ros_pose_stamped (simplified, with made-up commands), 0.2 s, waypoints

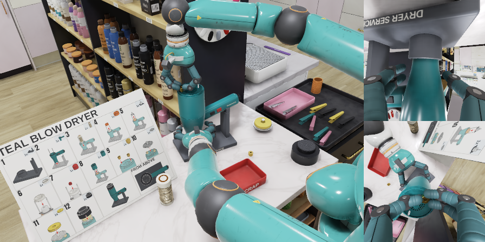R 591 -289 249, 1 0 -100, 100 4 1, 5, tips 0 -12 130, 12 7 129, -12 13 131. L 571 -312 85, 50 -80 -34, 85 53 1, 74, tips 0 46 145, 12 -45 146, -12 -46 147. Base. Camera 197 410 735, 40 -69 -60, -89 -45 -8
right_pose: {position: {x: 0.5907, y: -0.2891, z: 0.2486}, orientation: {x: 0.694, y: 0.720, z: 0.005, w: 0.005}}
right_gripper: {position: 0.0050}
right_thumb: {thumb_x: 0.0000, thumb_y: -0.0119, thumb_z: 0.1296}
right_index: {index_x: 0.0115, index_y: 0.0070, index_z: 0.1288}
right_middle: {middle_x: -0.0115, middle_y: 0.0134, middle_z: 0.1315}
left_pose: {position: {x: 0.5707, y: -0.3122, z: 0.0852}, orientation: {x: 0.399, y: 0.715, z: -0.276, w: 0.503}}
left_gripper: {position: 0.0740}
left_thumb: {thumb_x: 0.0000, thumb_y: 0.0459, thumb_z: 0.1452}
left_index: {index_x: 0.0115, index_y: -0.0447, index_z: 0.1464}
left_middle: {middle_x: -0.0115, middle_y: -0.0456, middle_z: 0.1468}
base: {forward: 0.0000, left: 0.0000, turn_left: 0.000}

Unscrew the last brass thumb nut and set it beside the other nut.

right_pose: {position: {x: 0.5895, y: -0.2889, z: 0.2476}, orientation: {x: 0.616, y: 0.787, z: 0.006, w: 0.005}}
right_gripper: {position: 0.0000}
right_thumb: {thumb_x: 0.0000, thumb_y: -0.0079, thumb_z: 0.1276}
right_index: {index_x: 0.0115, index_y: 0.0069, index_z: 0.1285}
right_middle: {middle_x: -0.0115, middle_y: 0.0059, middle_z: 0.1279}
left_pose: {position: {x: 0.5713, y: -0.3123, z: 0.0848}, orientation: {x: 0.399, y: 0.716, z: -0.276, w: 0.503}}
left_gripper: {position: 0.0745}
left_thumb: {thumb_x: 0.0000, thumb_y: 0.0461, thumb_z: 0.1452}
left_index: {index_x: 0.0115, index_y: -0.0453, index_z: 0.1464}
left_middle: {middle_x: -0.0115, middle_y: -0.0460, middle_z: 0.1468}
base: {forward: -0.0002, left: -0.0001, turn_left: 0.000}
